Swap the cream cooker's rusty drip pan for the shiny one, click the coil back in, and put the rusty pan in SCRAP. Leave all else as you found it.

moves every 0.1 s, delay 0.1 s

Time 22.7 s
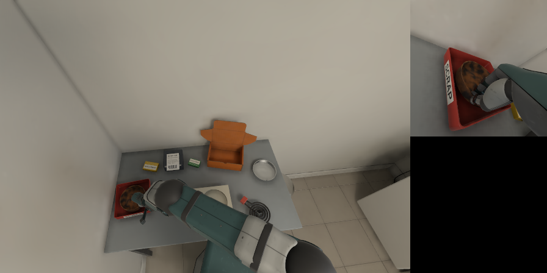C554 R416759326495600503414494551000t515541623i521552626m504553625e480630292

R500504500498500496500
R500504500498500496500
R500504501498500497500
hold
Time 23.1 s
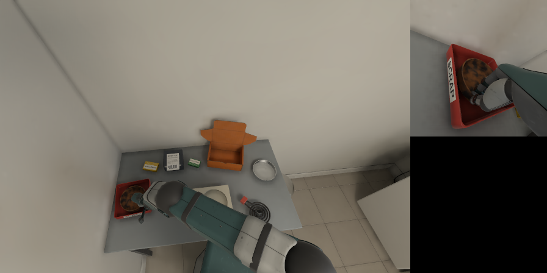C554 R416760326499600500414499551000t515541624i521551626m504553625e480632292

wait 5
R501500501
hold
hold
Rt506538478i497470482m501486492
R501499500t502514495i499489496m501495498
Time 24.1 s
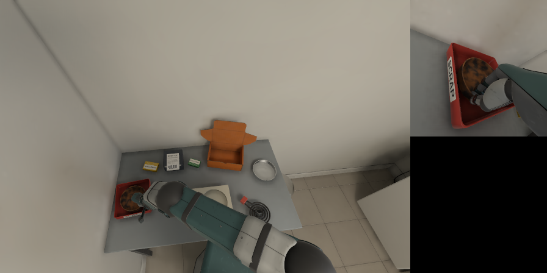C554 R416761326500600500414500552000t515541624i521551626m505553625e480632292

Rt500499500i500501500m499501500
Rt500497499i500503500m498503500
Rt500496499i500505500m499505500
Rt500492499i500512499m499511500
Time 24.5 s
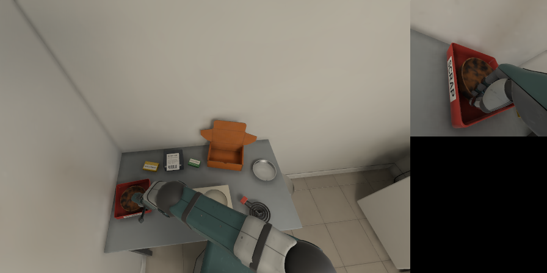C554 R416760326500600500414500551003t515537624i521554626m504555625e480631292

R500499501t500496500i500507499m500505500
R500493500t500487501i500515500m500514501
R500484500t500485501i500515500m500514500
R505475501500501500500t500487501m500513500
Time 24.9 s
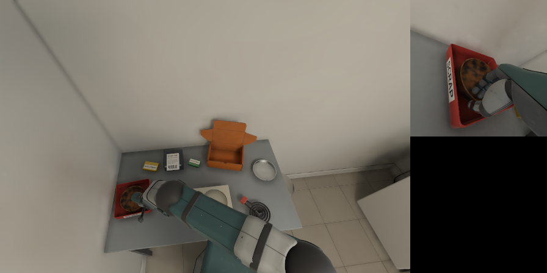C554 R416757326500600500414500551029t515525624i521569625m504569625e480628292

R512469503499503501500
R526475507498508503500
R541486510497512504500
R551495512497514505500
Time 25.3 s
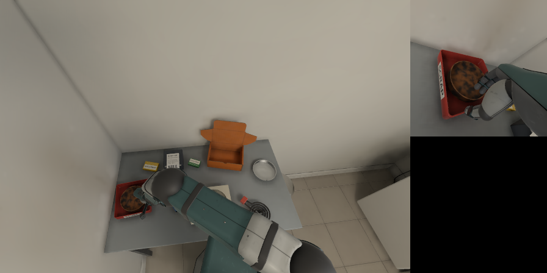C554 R426747329496600498420498560043t515518625i521576625m504576625e481614297

R553497513497515505500
R553497513497516506500
R553498513497516506500
R553498513497516506500
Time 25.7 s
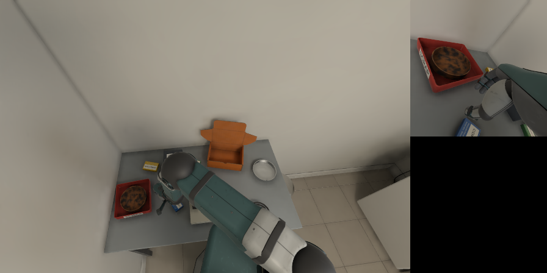C554 R448746334486599496437494578043t515518625i521576625m504576625e488609306

R552498512498516506500
R551498511498516506500
R550499511498517506500
R549499511498517506500
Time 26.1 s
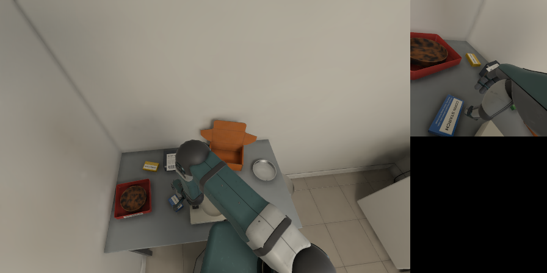C554 R469745338476597498459492591043t515518625i521576625m504576625e498609314

R548499510499516506500
R547500510499516505500
R547500509499517505500
R546500509499517506500
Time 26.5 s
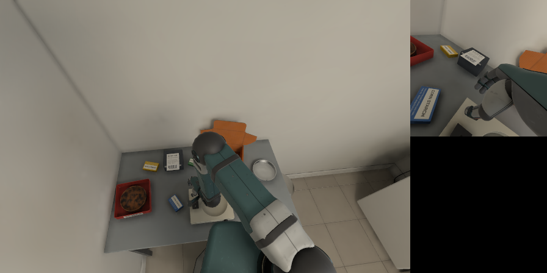C554 R489744342468595503483491598043t515518625i521576625m504576625e509611322

R545500508500517506500
R545501508500516506500
R544501507500516505500
R544501507501517506500
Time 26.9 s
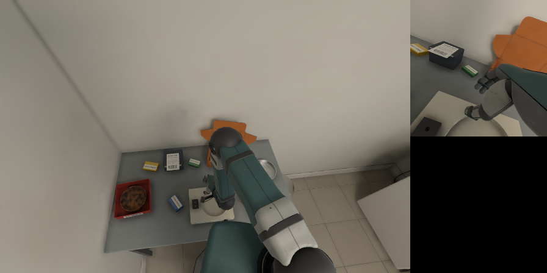C554 R507744346461591511508491599043t515518625i521576625m504576625e522614329

R544502507501517506500
R543503507501517505500
R543503507501516505500
R543503506502517505500
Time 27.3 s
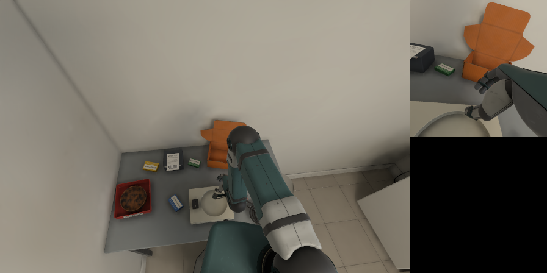C554 R525745349457587523533492594043t515518625i521576625m504576625e536619333

R543503505502517506500
R543503505502517506500
R543504506502517505500
R544504506502516505500
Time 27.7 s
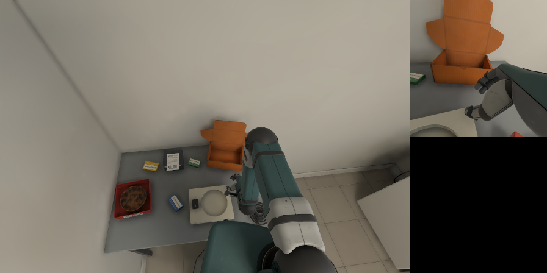C554 R543746352457583536556493582043t515518625i521576625m504576625e551623334

R544504505503517505500
R545504505503517506500
R545504505504517506500
R545505504504516505500
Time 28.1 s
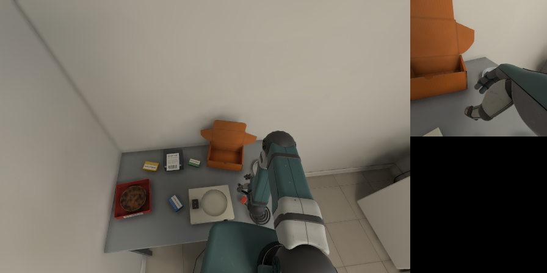C554 R561748355460577550575496566043t515518625i521576625m504576625e566626332

R546505505504516505500
R546505505504516505500
R544504504504515505500
R536503503503512504500
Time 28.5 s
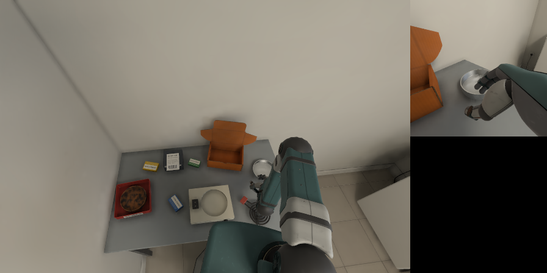C554 R580750357468571563588499547043t515518625i521576625m504576625e580630328

R526502502502508502500
R515501501501504501500
R506500500501502500500
hold
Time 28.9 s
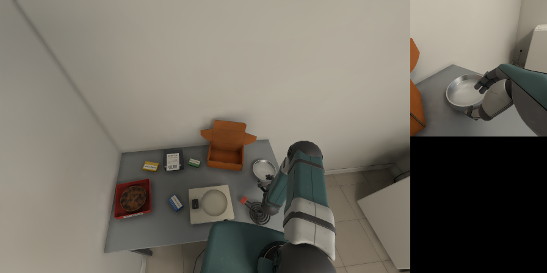C554 R587750358471568567592500540043t515518625i521576625m504576625e584631327

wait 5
R499500500
hold
hold
R497504505500499500500t500504500i500498500m500498500
R494509511500498500500t500506500i500496500m500495500
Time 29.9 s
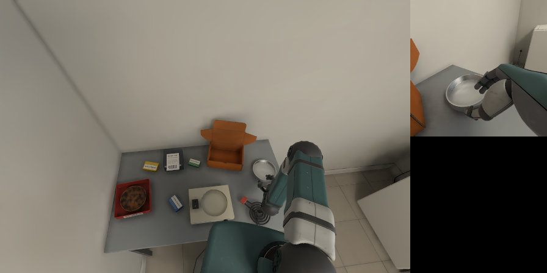C554 R587750358471568567592500540043t515518625i521576625m504576625e584631327

R491515517500496500500t500506500i500496500
R490518521500496500500t500505500i500496500m500495500
R490519519500496500500t500505500i500496500m500495500
R492518515500497500500t500505500i500496500m500495500
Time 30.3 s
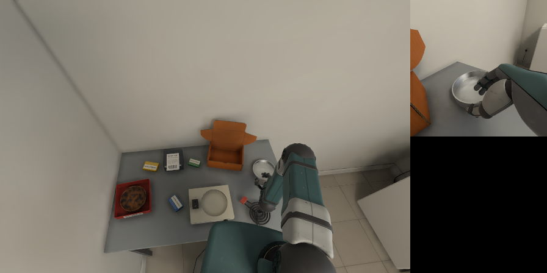C554 R583757366467568566589500545031t515524625i521571625m504570625e579637327

R495515510t500505500i500496500m500495500
R497511506499499500500t500505500i500496500m500495500
R499506503t500504500i500496500m500495500
Rt500504500i500496500m500495500
